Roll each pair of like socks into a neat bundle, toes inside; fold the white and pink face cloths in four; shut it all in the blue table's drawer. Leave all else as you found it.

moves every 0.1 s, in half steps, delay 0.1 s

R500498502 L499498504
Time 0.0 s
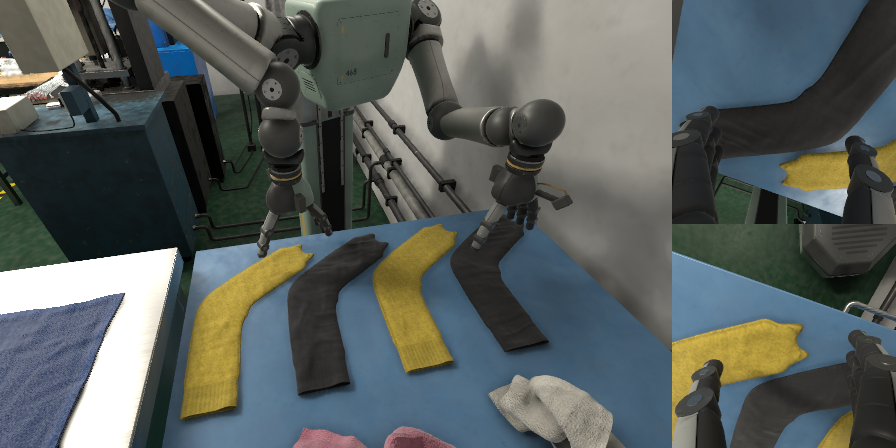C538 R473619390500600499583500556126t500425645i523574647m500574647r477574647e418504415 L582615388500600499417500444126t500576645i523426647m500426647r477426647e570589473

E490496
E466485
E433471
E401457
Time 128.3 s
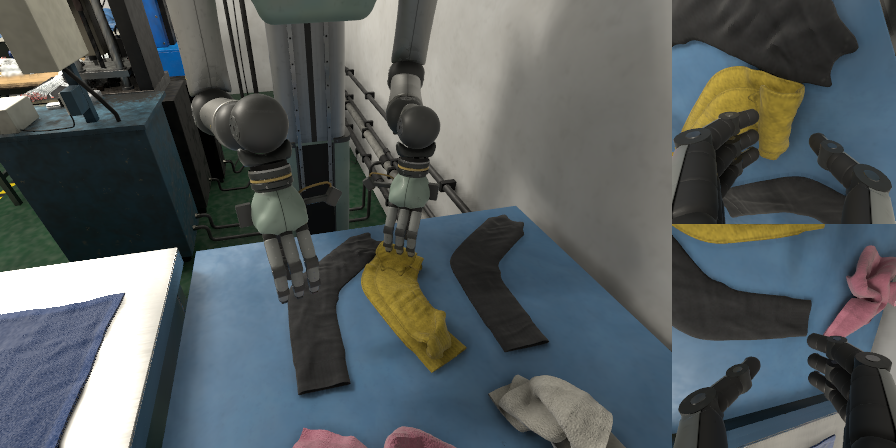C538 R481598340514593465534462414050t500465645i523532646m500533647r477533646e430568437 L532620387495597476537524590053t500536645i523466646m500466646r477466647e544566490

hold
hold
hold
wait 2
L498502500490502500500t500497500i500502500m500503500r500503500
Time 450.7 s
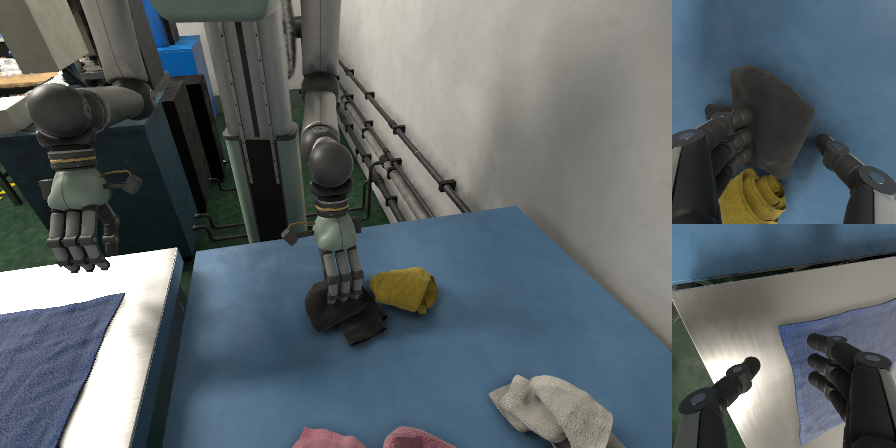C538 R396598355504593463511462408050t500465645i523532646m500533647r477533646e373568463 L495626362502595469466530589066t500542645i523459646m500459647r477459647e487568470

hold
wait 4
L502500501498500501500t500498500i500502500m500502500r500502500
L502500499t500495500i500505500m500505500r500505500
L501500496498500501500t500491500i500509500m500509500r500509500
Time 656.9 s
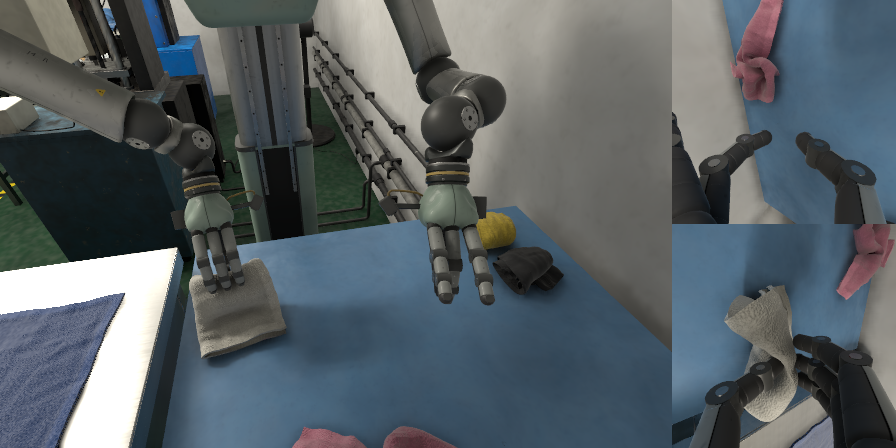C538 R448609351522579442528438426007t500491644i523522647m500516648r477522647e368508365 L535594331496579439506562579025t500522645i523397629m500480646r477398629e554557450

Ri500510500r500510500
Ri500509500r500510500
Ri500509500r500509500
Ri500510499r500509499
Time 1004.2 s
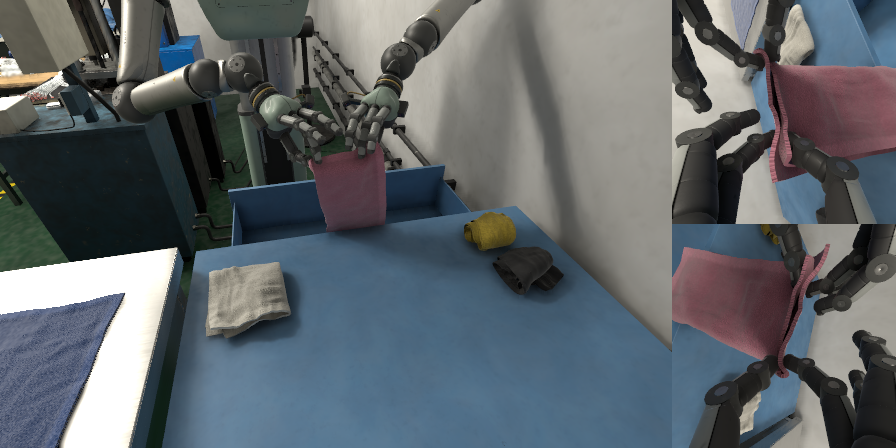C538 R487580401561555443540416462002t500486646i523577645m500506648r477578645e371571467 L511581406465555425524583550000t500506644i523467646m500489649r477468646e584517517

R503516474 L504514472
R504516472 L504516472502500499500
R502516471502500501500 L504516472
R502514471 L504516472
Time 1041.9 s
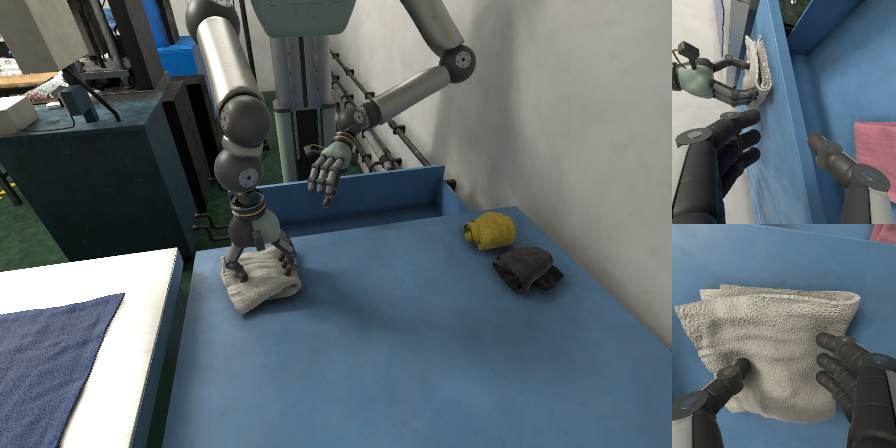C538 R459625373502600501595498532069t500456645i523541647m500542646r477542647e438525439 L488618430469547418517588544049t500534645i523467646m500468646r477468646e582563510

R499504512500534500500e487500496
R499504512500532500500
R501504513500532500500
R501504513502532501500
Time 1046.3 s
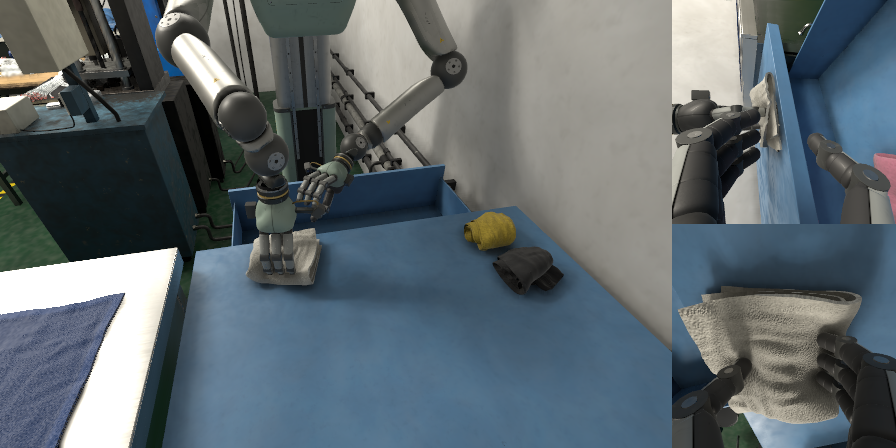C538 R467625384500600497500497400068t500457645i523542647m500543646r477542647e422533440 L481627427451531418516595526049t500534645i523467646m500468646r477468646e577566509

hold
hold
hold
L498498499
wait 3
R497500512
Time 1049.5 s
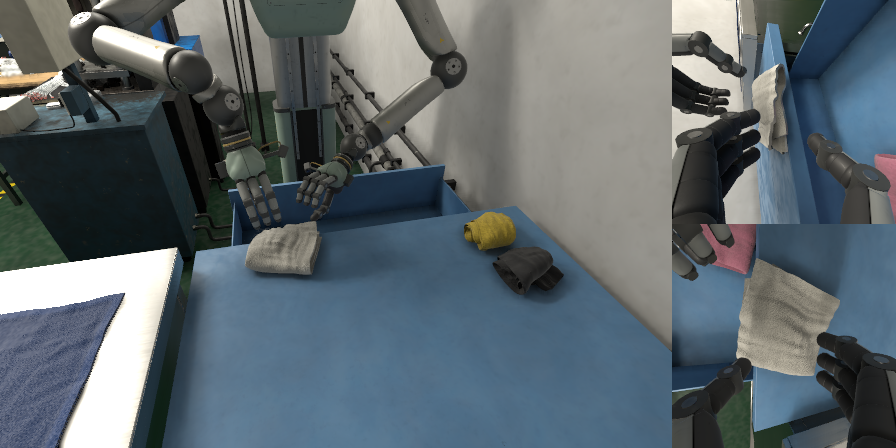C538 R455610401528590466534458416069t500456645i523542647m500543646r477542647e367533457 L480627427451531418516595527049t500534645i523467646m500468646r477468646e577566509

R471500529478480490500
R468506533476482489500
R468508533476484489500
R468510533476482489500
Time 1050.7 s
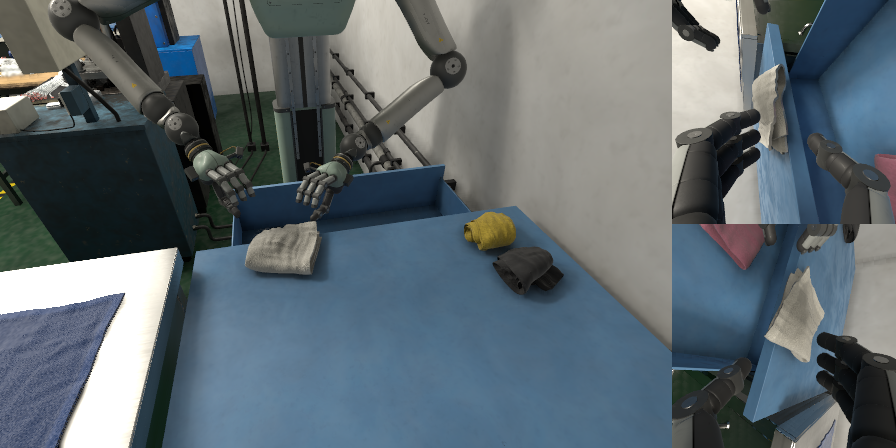C538 R437618418563553443539415464069t500456645i523542647m500543646r477542647e342530488 L480627427451531418516595527049t500534645i523467646m500468646r477468646e577566509

R493532504477498477500
R490534506479498478500e524552503
R492530506479498478500e529554502
R497518503487500486500
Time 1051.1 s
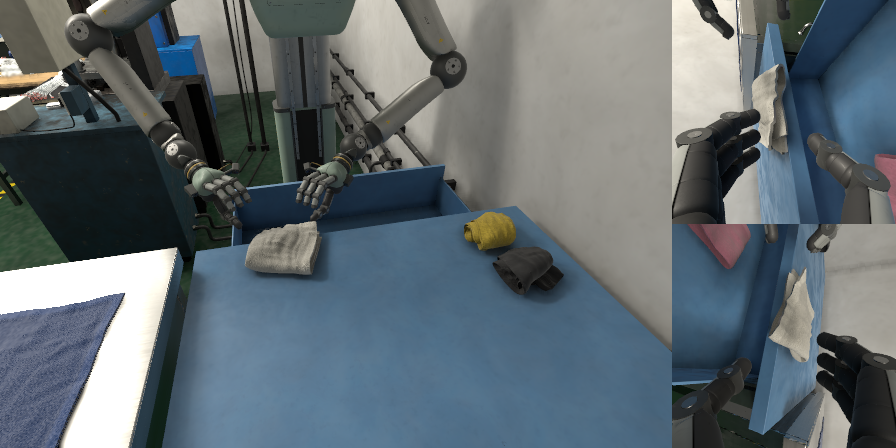C538 R435625418572532438524405479069t500456645i523542647m500543646r477542647e347540489 L480626427451531418516595527049t500534645i523467646m500468646r477468646e577566509

hold
hold
hold
R512500495500498500500
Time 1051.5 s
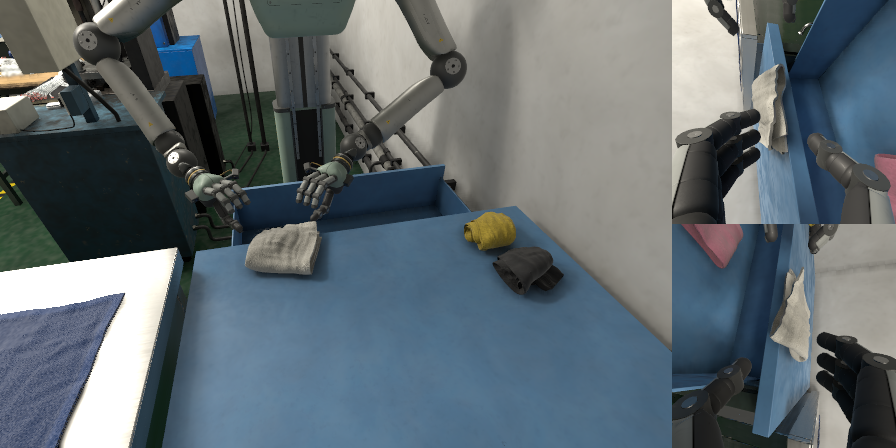C538 R435626418572529437522404480069t500456645i523542647m500543646r477542647e348542490 L480627427451531418516595527049t500534645i523467646m500468646r477468646e577566509

R522502487
R526502482500498500500
R526502480
R528502481500498500500
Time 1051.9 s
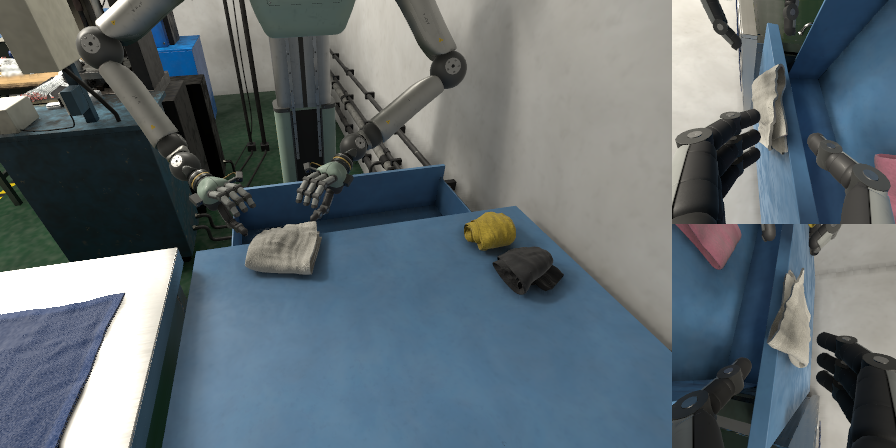C538 R440626414573529438522404481069t500456645i523542647m500543646r477542647e350545487 L480627427451531418516595527049t500534645i523467646m500468646r477468646e577566509

R527502485
R526500482499498502500
R526502482
R526500482500498500500
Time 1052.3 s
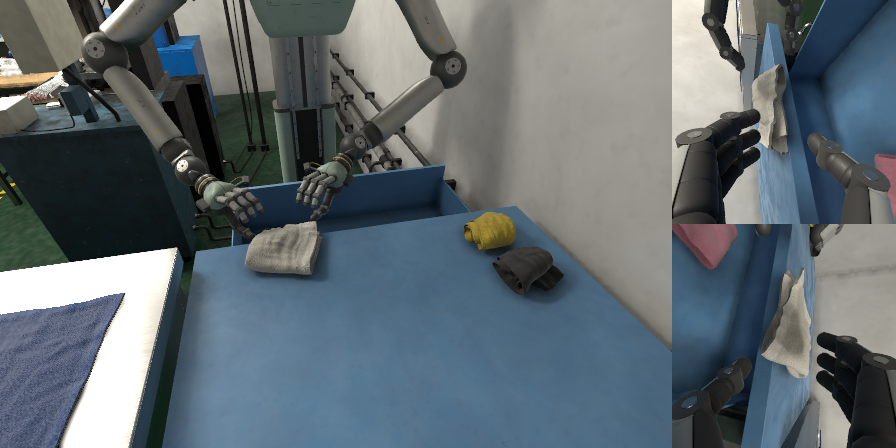C538 R446627410574530439523404481069t500456645i523542647m500543646r477542647e354548485 L480627427451531418516595527049t500534645i523467646m500468646r477468646e577566509

R525496484
R528494483
R523494484
R515496492
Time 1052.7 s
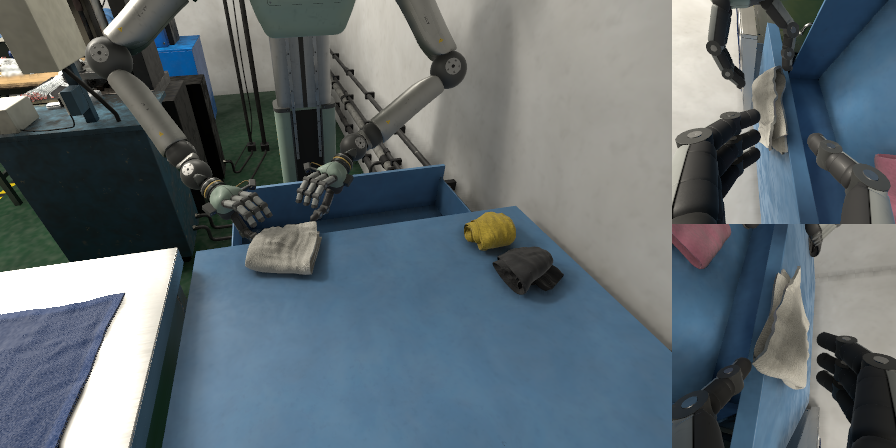C538 R451627406574529440523404481069t500456645i523542647m500543646r477542647e357549482 L480627427451531418516595527049t500534645i523467646m500468646r477468646e577566509

hold
R502498501
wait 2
R499498502
R501500502
R501506502
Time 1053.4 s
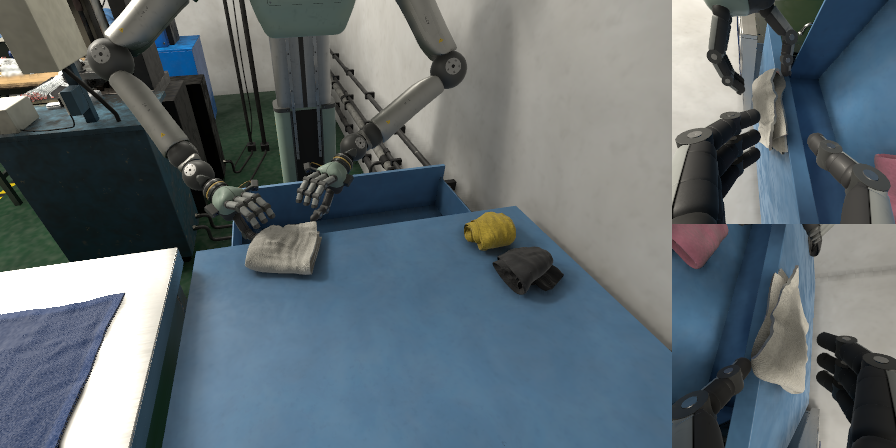C538 R452627405574530440523404481069t500456645i523542647m500543646r477542647e357550482 L480627427451531418516595527049t500534645i523467646m500468646r477468646e577566509

R503510503
R503510503
R503508503
hold
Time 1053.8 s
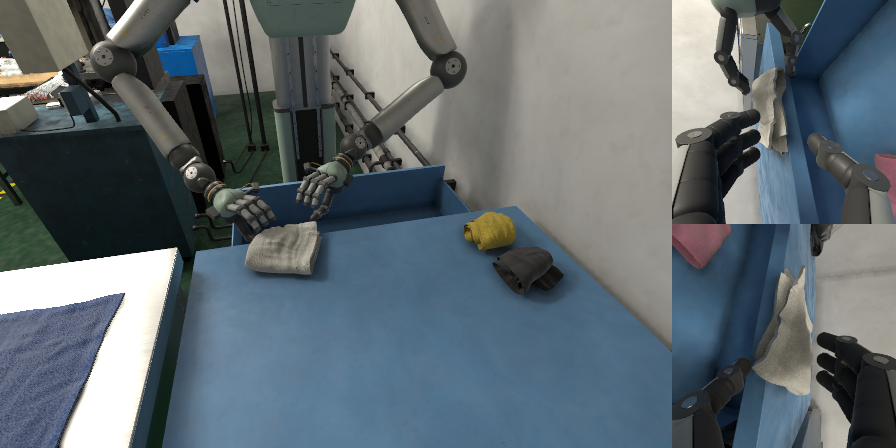C538 R452629405574529440523404481069t500456645i523542647m500543646r477542647e359551482 L480627427451531418516595527049t500534645i523467646m500468646r477468646e577566509

hold
R501498502
hold
R503498503
R510498503
R510496503
R508490502
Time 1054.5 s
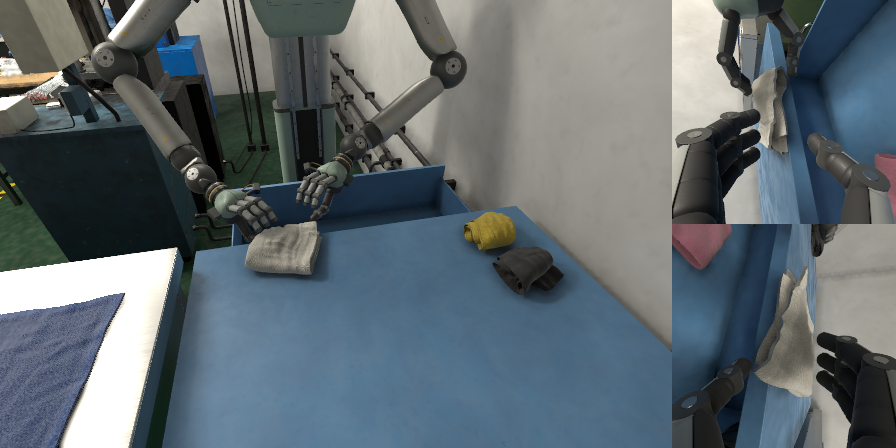C538 R453629406574529440523404481069t500456645i523542647m500543646r477542647e359552482 L480627427451531418516595527049t500534645i523467646m500468646r477468646e577566509

R502488501
R502486501
R501486502
R501486502
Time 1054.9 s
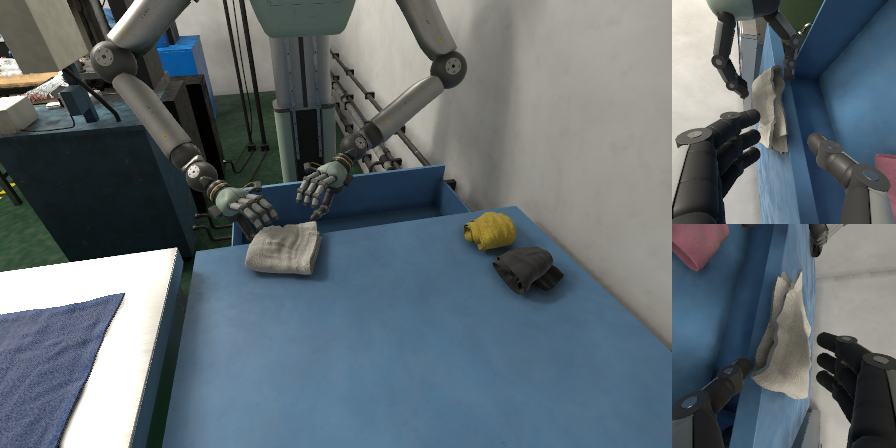C538 R454627406574530440523404481069t500456645i523542647m500543646r477542647e358551482 L480627427451531418516595527049t500534645i523467646m500468646r477468646e577566509

R501488502
hold
hold
hold
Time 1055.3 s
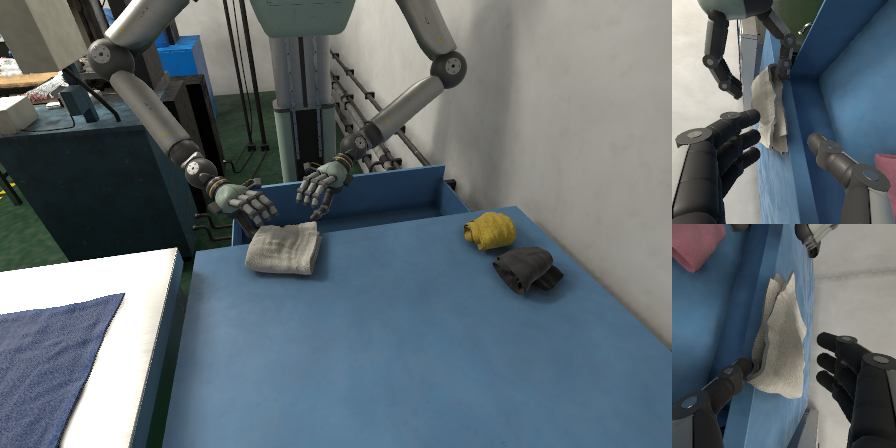C538 R454626406574529440523404481069t500456645i523542647m500543646r477542647e357550482 L480627427451531418516595527049t500534645i523467646m500468646r477468646e577566509

Rt500517500i500488500m500490500r500488500
Rt500517501m500490501
Rt500522497i500489500m500486498r500489500
Rt500521496m500486498
Rt500520495m500486497
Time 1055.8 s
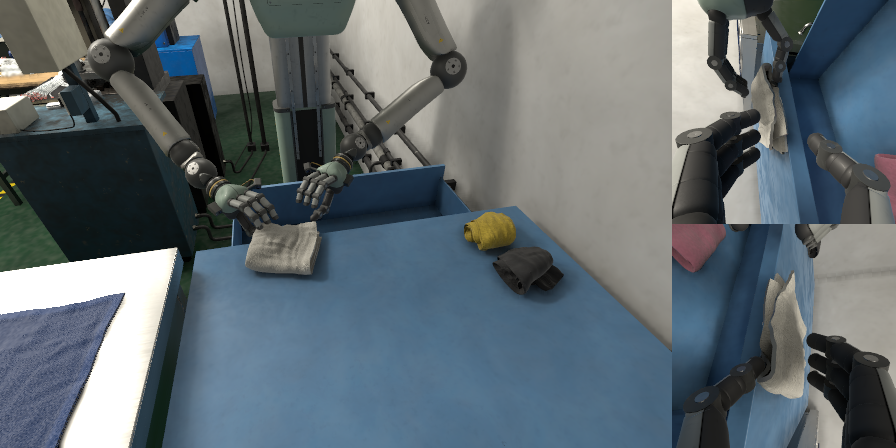C538 R454626406574530440523404481036t500476644i523531647m500529645r477531647e357550482 L480627427451531418516595527049t500534645i523467646m500468646r477468646e577566509

Rt500518495m500487496
Rt500516496m500487496
Rt500515495m500487495
Rt500515495m500489496
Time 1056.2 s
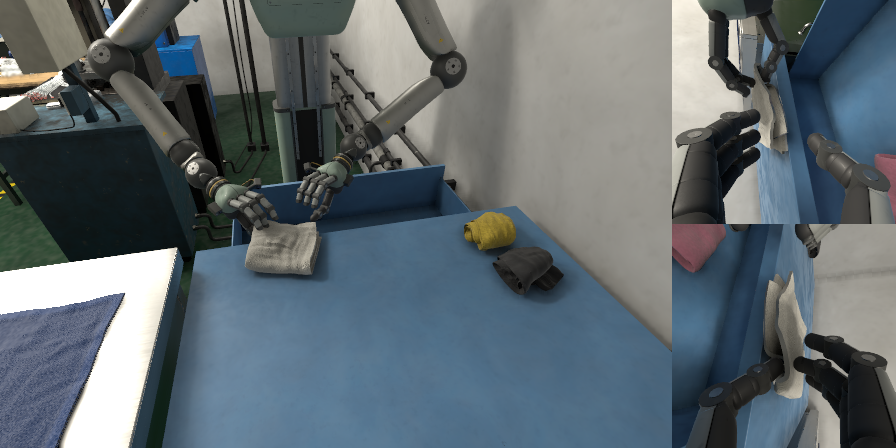C538 R454626406574529440523404481004t500494639i523530647m500515642r477530647e357550482 L480627427451531418516595527049t500534645i523467646m500468646r477468646e577566509

Rt500513495m500489496
hold
hold
Rm500488496 L497500489
L492504477
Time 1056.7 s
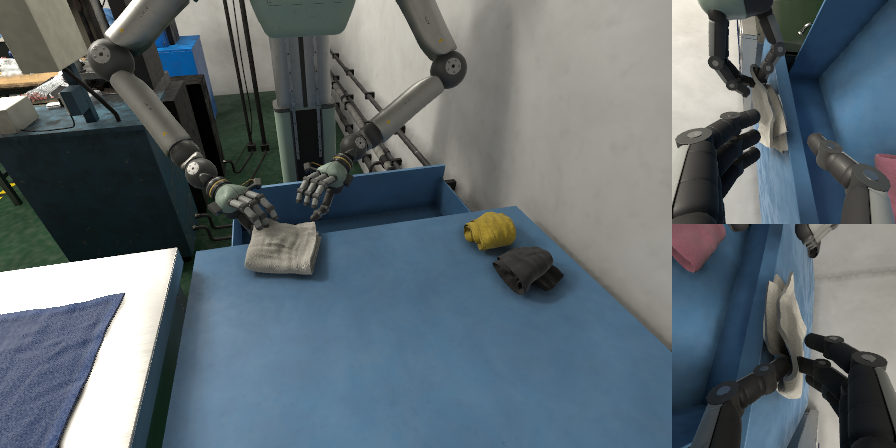C538 R454626406574529440523404481003t500497640i523530647m500517642r477530647e357550482 L480627426451531418516595527049t500534645i523467646m500468646r477468646e576567508

L489504472
Rt500510495 L489504472e481498478
L489504472
L489504472
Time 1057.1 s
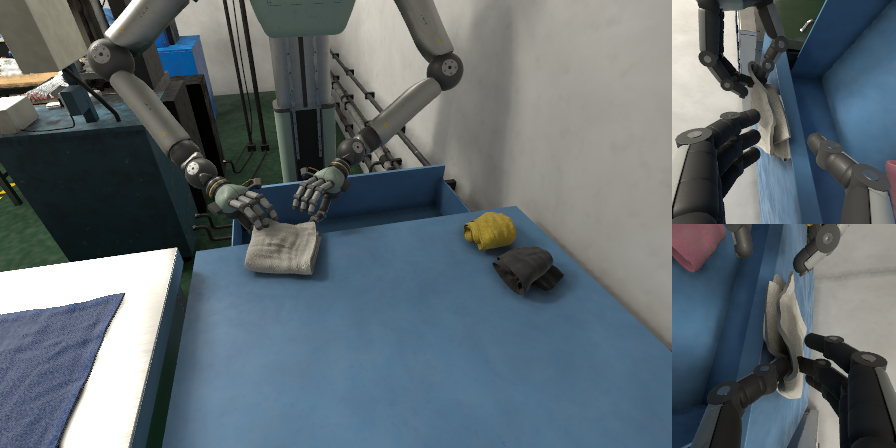C538 R454626406574529440523404481003t500497640i523530647m500517643r477530647e357550482 L478628420451531418516595526049t500534645i523467646m500468646r477468646e572567504

L489502472
L487500472
L489500472
L490498476
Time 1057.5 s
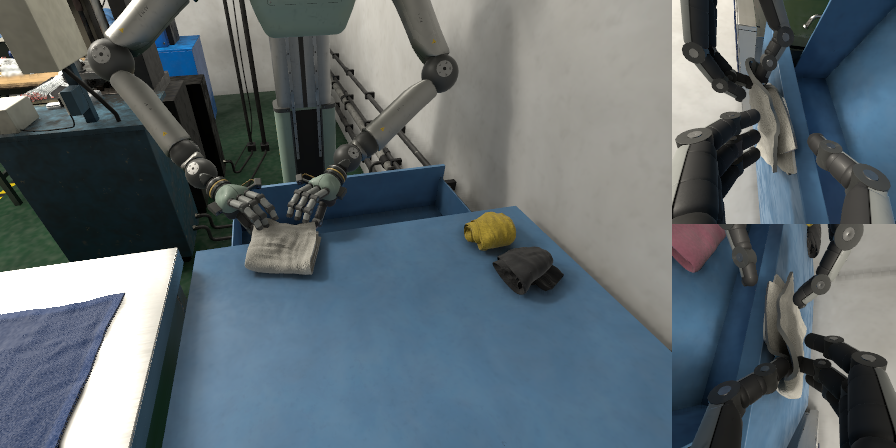C538 R454626406574529440523404481003t500497640i523530647m500517643r477530647e357550482 L475629413451531418516595526049t500534645i523467646m500468646r477468646e568567501

L495498486
hold
hold
hold
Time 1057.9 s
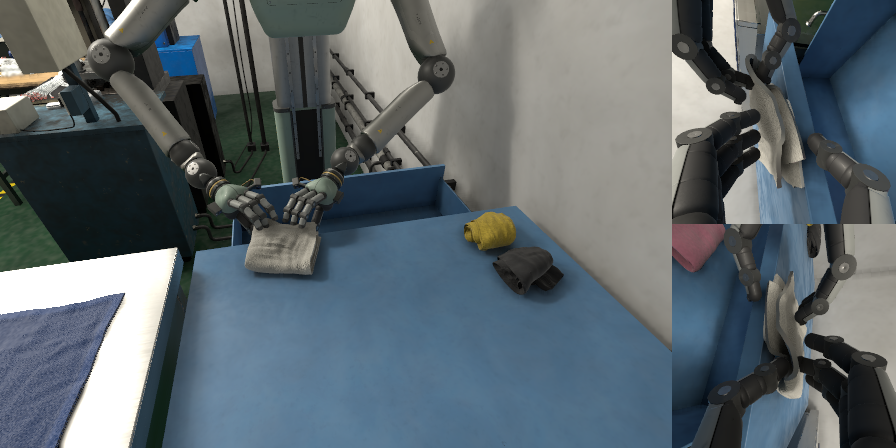C538 R454626406574529440523404481003t500497640i523530647m500517643r477530647e357550482 L474629410451531418516595527049t500534645i523467646m500468646r477468646e566567500

hold
hold
L503498503
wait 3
L500494500
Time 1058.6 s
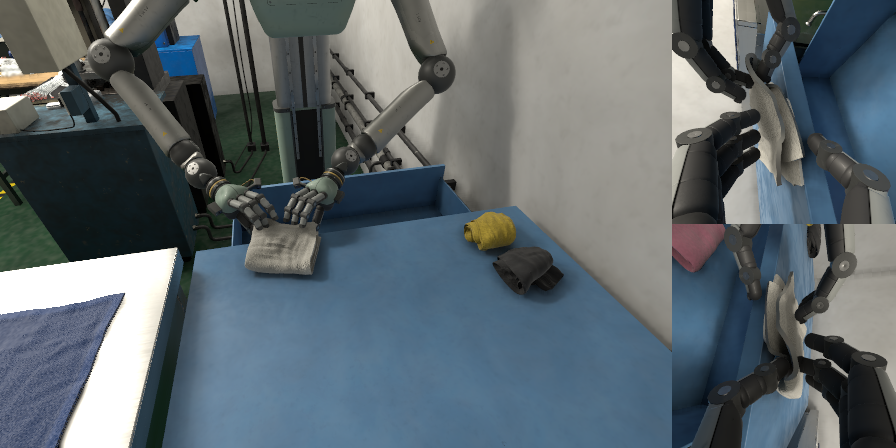C538 R454626406574529440523404481003t500497640i523530647m500517643r477530647e357550482 L474629410451531418516595527049t500534645i523467646m500468646r477468646e567567500

L501488498
L502486499
L502486501
L502486501
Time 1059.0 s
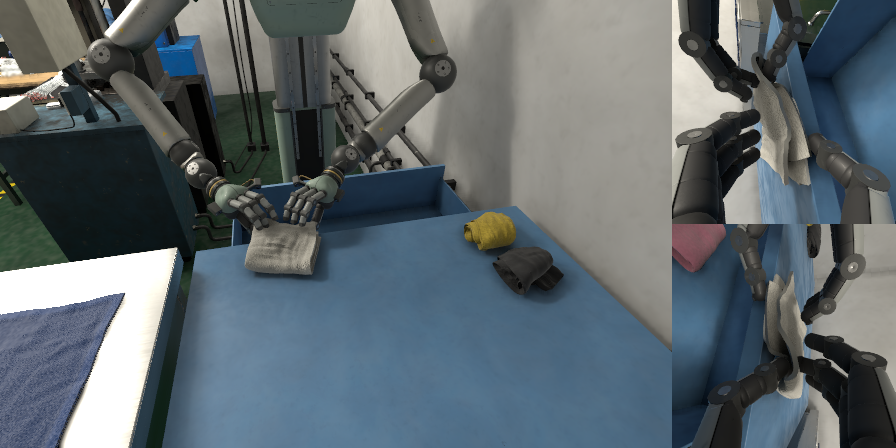C538 R454626406574529440523404481003t500497640i523530647m500517643r477530647e357550482 L474626410451531418516595527049t500534645i523467646m500468646r477468646e568566500

L502486501
L501486502e507492491
L501486502
L502486501
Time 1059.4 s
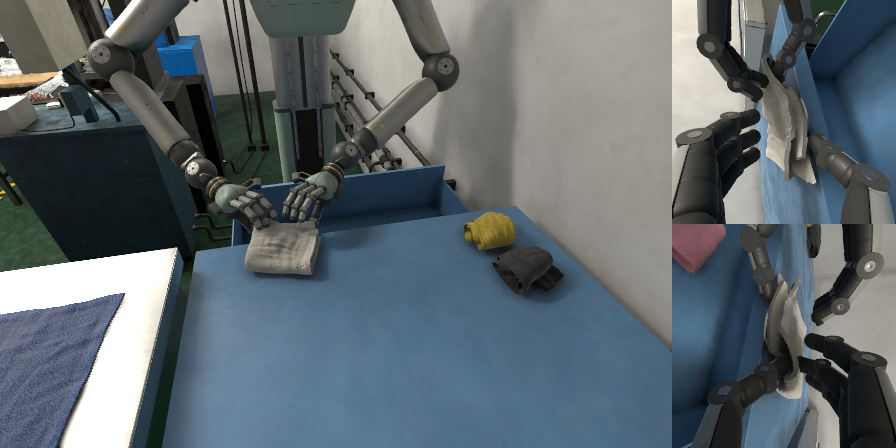C538 R454626406574529440523404481003t500497640i523530647m500517643r477530647e357550482 L474624410451531418516595527049t500534645i523467646m500468646r477468646e569565499

L502484501
L502486499
L502488499
hold
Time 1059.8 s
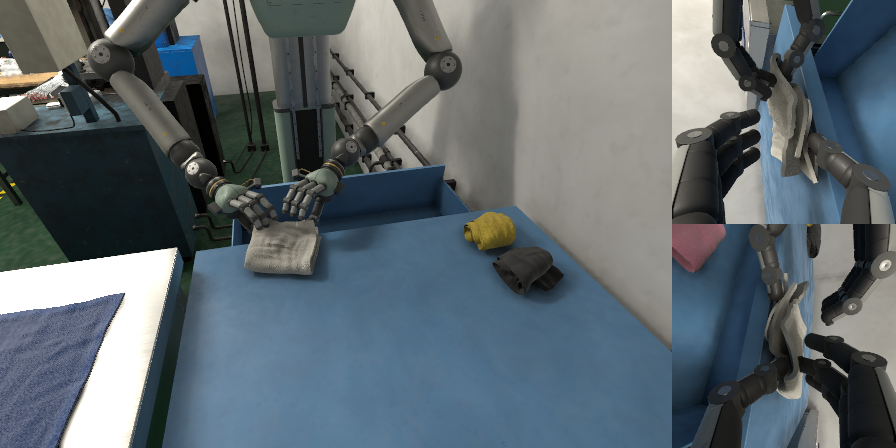C538 R454626406574529440523404481003t500497640i523530647m500517643r477530647e357550482 L474621409451531418516595527049t500534645i523467646m500468646r477468646e570564498

hold
hold
L501496502
hold
L501496504
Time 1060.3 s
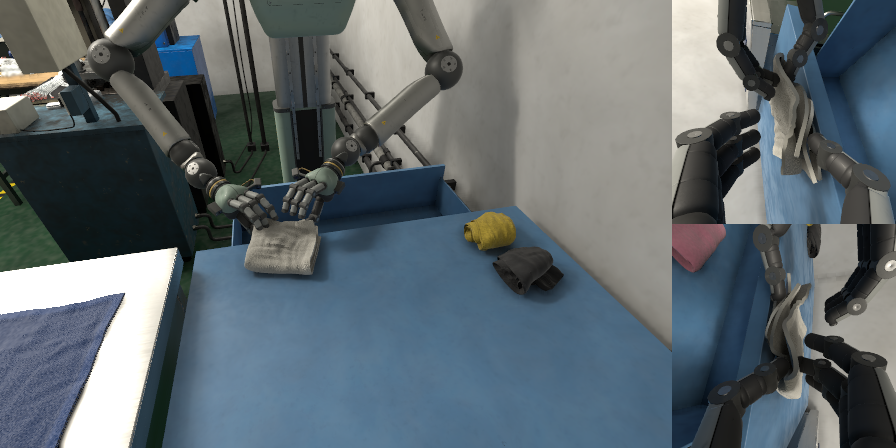C538 R454626406574529440523404481003t500497640i523530647m500517643r477530647e357550482 L474621409451531418516595527050t500534645i523467646m500468646r477468646e571564498

L500496506
L500494506
L500494506
L500494506
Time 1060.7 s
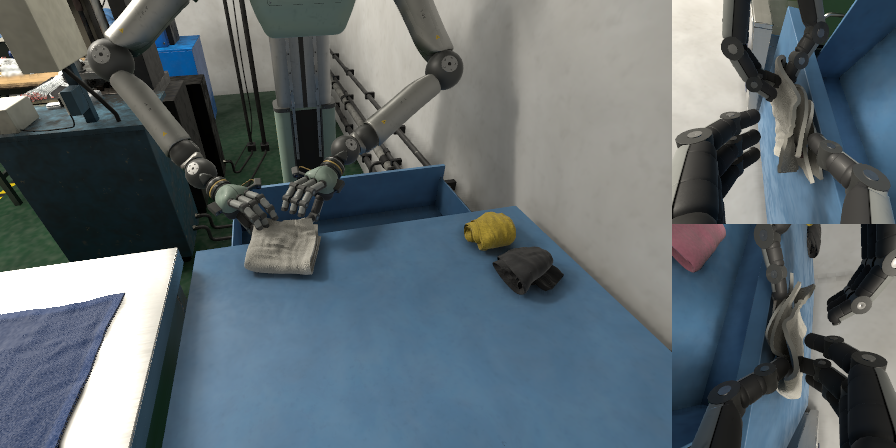C538 R454626406574529440523404481003t500497640i523530647m500517643r477530647e357550482 L474620410451531418516595527050t500534645i523467646m500468646r477468646e571564499

L500494506
hold
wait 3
L503496505
L502496507
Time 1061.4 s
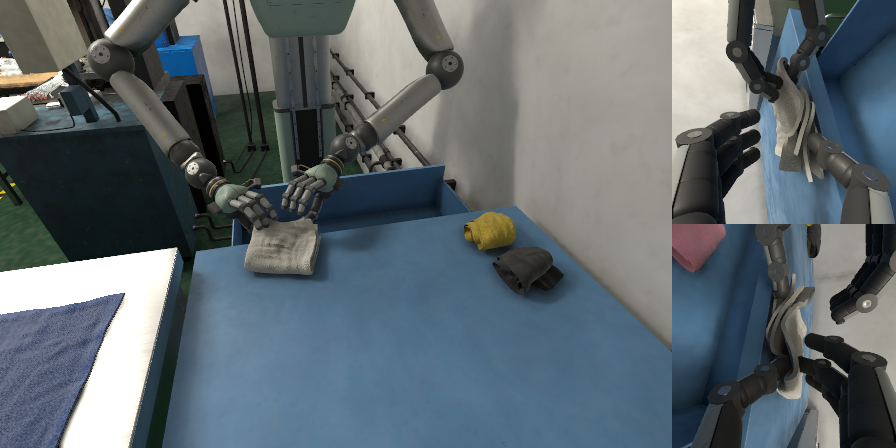C538 R454626406574529440523404481003t500497640i523530647m500517643r477530647e357550482 L474620411451531418516595527050t500534645i523467646m500468646r477468646e571564499

L504496507
L502496507
hold
L501498504
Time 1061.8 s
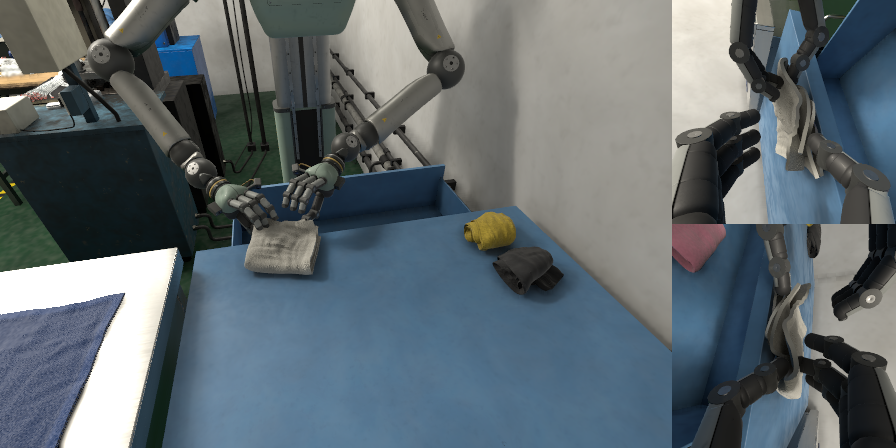C538 R454626406574529440523404481003t500497640i523530647m500517643r477530647e357550482 L474619412451531418516595527050t500534645i523467646m500468646r477468646e572564499

hold
hold
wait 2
L501496502
L501494502
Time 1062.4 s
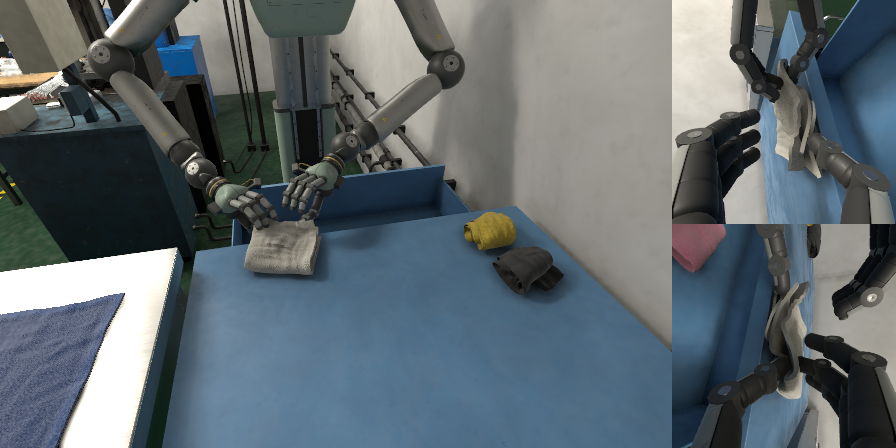C538 R454626406574529440523404481003t500497640i523530647m500517643r477530647e357550482 L474619412451531418516595527050t500534645i523467646m500468646r477468646e572564499

L499494502
L499494502
L499492502
L501492502
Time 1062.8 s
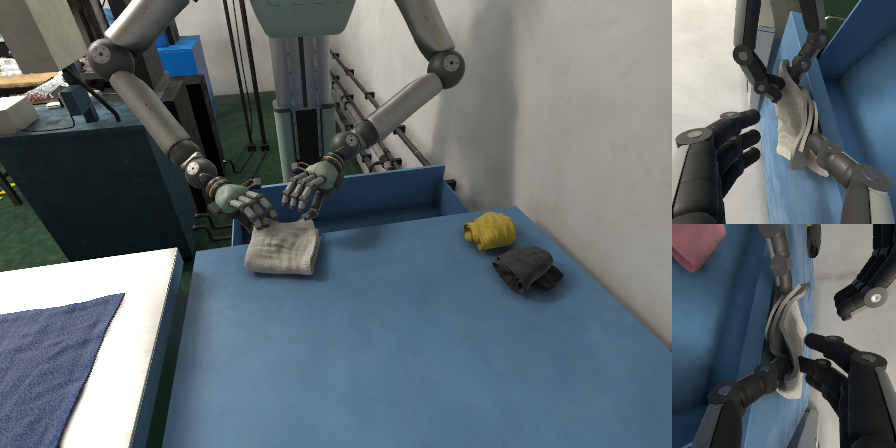C538 R454626406574529440523404481003t500497640i523530647m500517643r477530647e357550482 L474618412451531418516595527050t500534645i523467646m500468646r477468646e572564499

hold
hold
hold
hold
L501500498
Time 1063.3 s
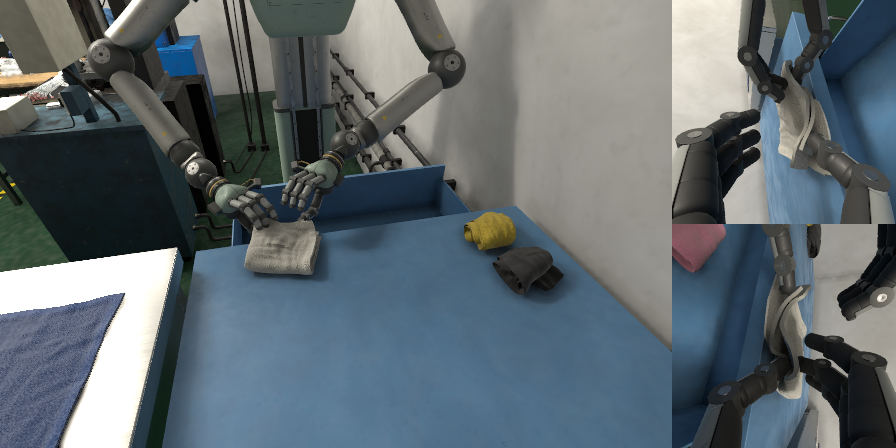C538 R454626406574529440523404481003t500497640i523530647m500517643r477530647e357550482 L474617412451531418516595527050t500534645i523467646m500468646r477468646e573563499

L501502496
L500502494
L500502492
L502502492
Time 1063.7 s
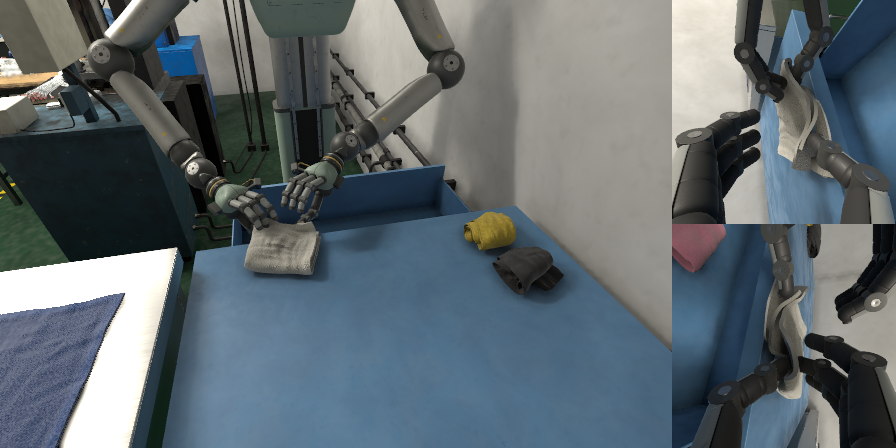C538 R454626406574529440523404481003t500497640i523530647m500517643r477530647e357550482 L474618410451531418516595526050t500534645i523467646m500468646r477468646e572564499

L502502492
L502500492
L502498492
L502500492
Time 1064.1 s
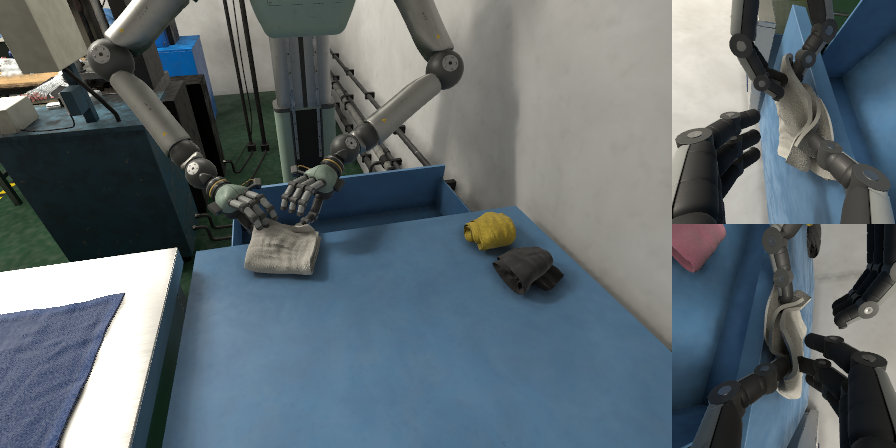C538 R454626406574529440523404481003t500497640i523530647m500517643r477530647e357550482 L474619408451531418516595527049t500534645i523467646m500468646r477468646e571564498

L502500492
hold
hold
hold
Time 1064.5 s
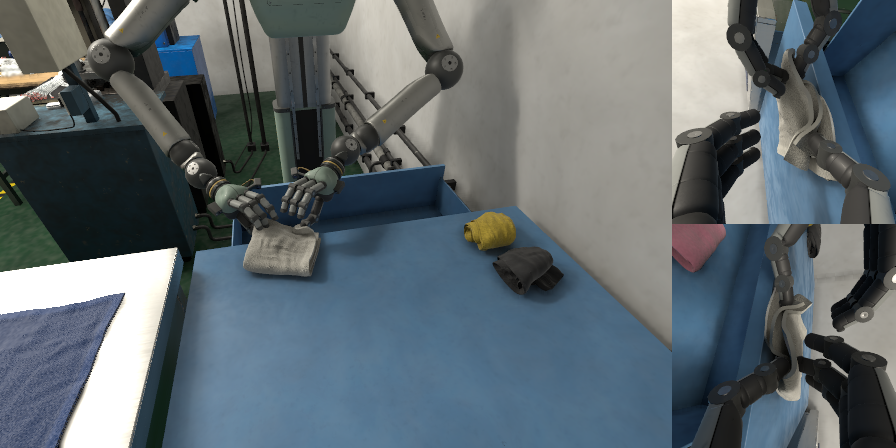C538 R454626406574529440523404481003t500497640i523530647m500517643r477530647e357550482 L474619407451531418516595527049t500534645i523467646m500468646r477468646e570564498

hold
L503500505
L504500507e503496497
L506500508
L509498507
L508500508
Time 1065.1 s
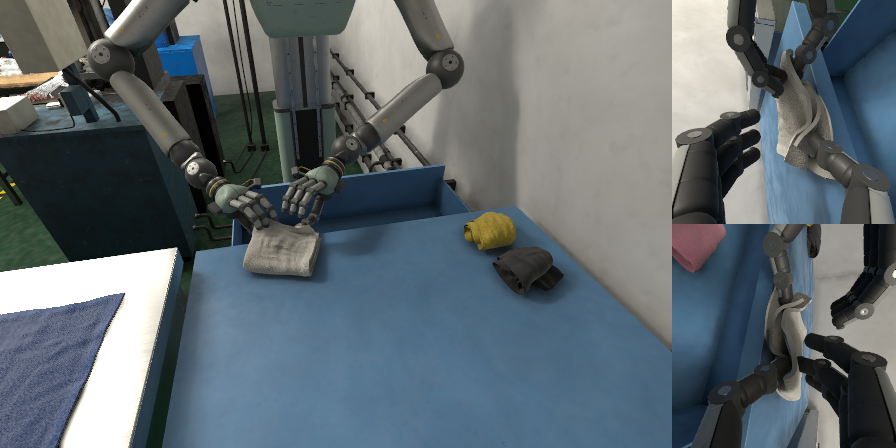C538 R454626406574529440523404481003t500497640i523530647m500517643r477530647e357550482 L475619408451531418516595527049t500534645i523467646m500468646r477468646e571563498

L508500508
hold
hold
hold
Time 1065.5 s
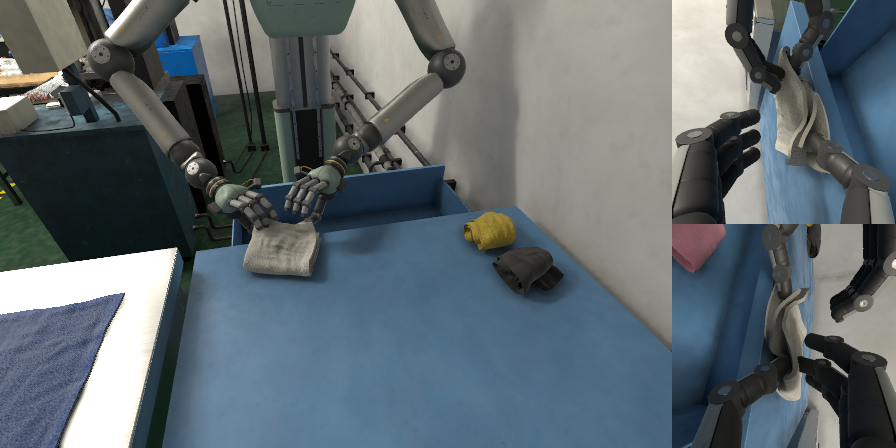C538 R454626406574529440523404481003t500497640i523530647m500517643r477530647e357550482 L476619409451531418516595527049t500534645i523467646m500468646r477468646e572563498

L499498498510500494500
L495498495522500489500
L494496490525500486500
L494498492525500484500
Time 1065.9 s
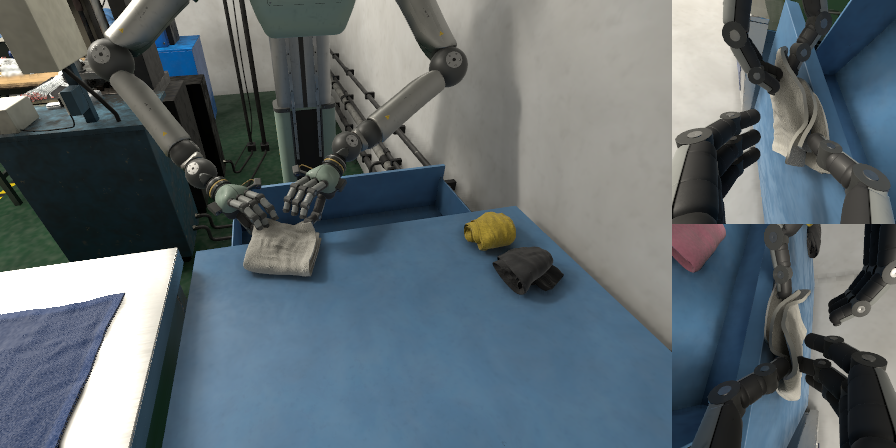C538 R454626406574529440523404481003t500497640i523530647m500517643r477530647e357550482 L475620408453542422521591536049t500534645i523467646m500468646r477468646e573560495

L494498492525502484500
L496498493527500485500
L496498491527500485500e482476462
L494498490525500484500e474478460
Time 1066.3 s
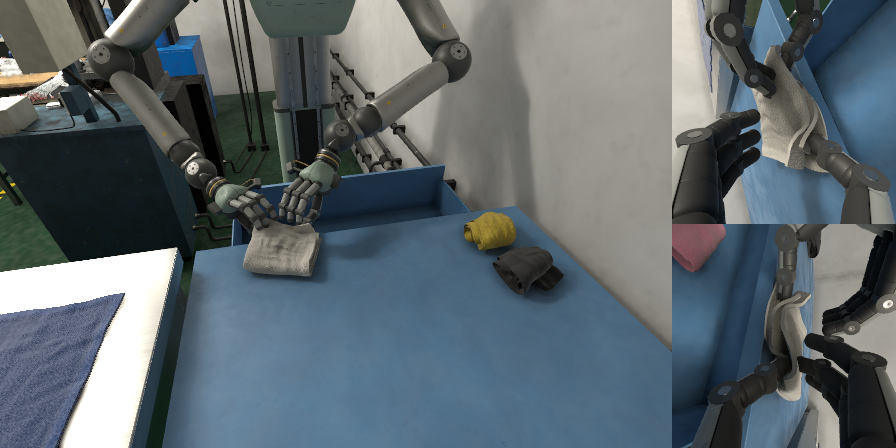C538 R454626406574529440523404481003t500497640i523530647m500517643r477530647e357550482 L474620406459561432531579552050t500534645i523467646m500468646r477467646e571555488

L496500493525500484500e466484464
L495502495525500486500
L499500498515500492500
L501500502507500496500
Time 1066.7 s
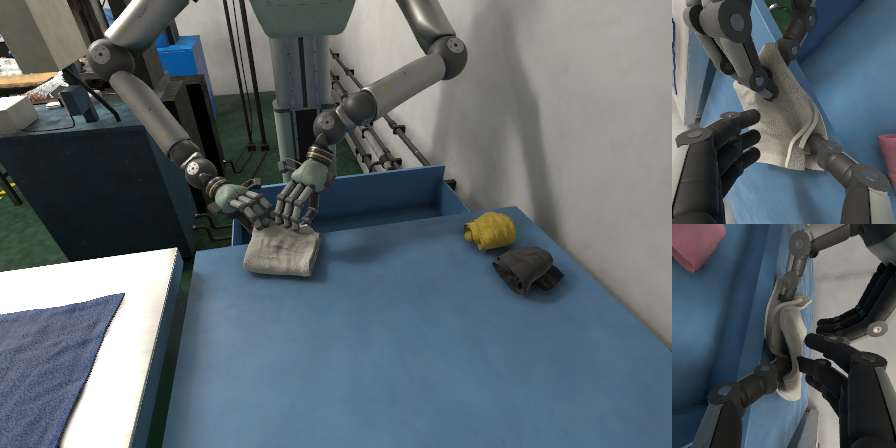C538 R454626406574529440523404481003t500497640i523530647m500517643r477530647e357550482 L472621404466575444539566565050t500534645i523467646m500468646r477467646e565553482

R501498502
hold
hold
hold
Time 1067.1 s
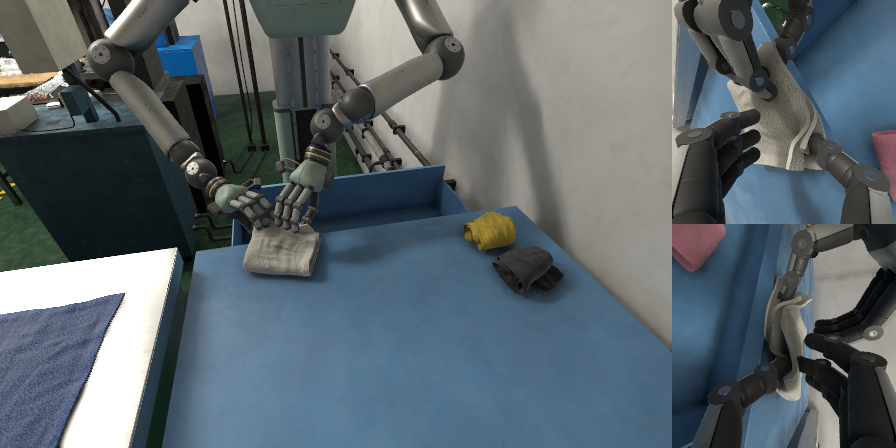C538 R454626406574529440523404481003t500497640i523530647m500517643r477530647e357550482 L473621404467577445539564566050t500534645i523467646m500468646r477467646e564553482

Lt500496500i500504500m500504500r500503500
L503500505t500495500i500505500m500505500r500504500
L503502505r500505500
L504502507t500495500i500505500m500505500r500504500
L504502507t500495500i500505500m500505500r500504500
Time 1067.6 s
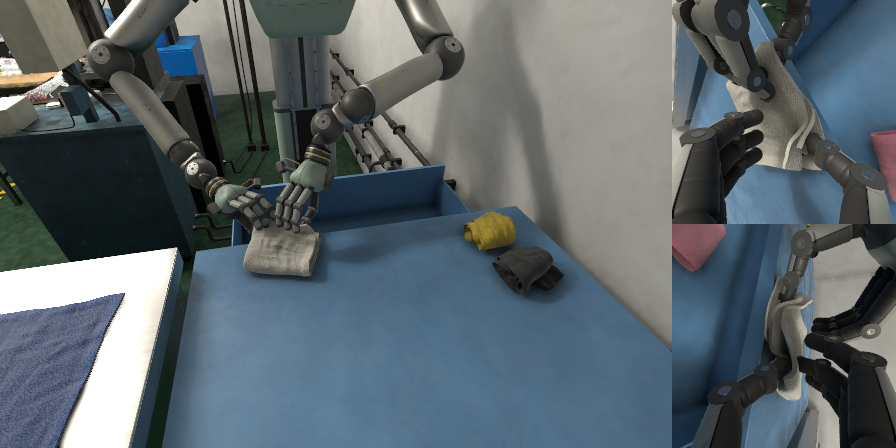C538 R454626406574529440523404481003t500497640i523530647m500517643r477530647e357550482 L473622404467577445539564566042t500531645i523471646m500472646r477471646e565553482

L505502505t500495500i500505500m500505500r500504500
L503502505t500495500i500505500m500505500r500504500
L502502507t500495500i500505500m500505500r500504500
L504502507t500495500i500505500m500505500r500504500
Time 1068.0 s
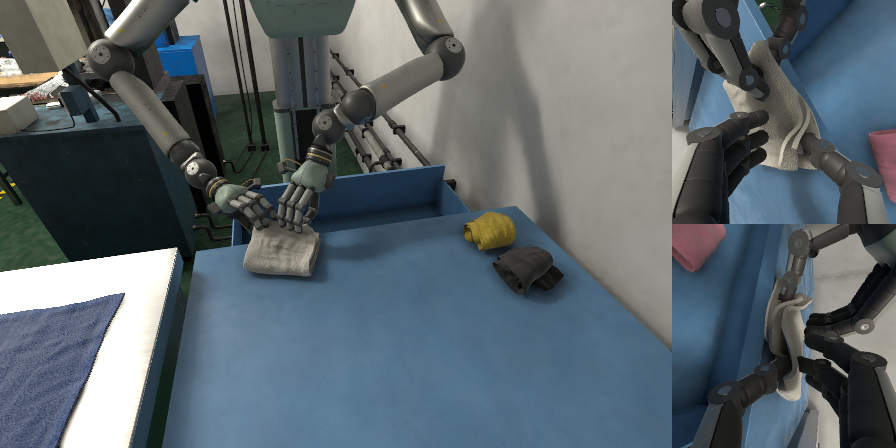C538 R454626406574529440523404481003t500497640i523530647m500517643r477530647e357550482 L473622405467577445539564566031t500525645i523477646m500477646r477476646e565553483

L505502505t500495500i500505500m500505500r500504500
L503502505t500495500i500505500m500505500r500504500
L504502507t500495500i500505500m500505500r500504500
L504502507t500495500i500505500m500505500r500504500
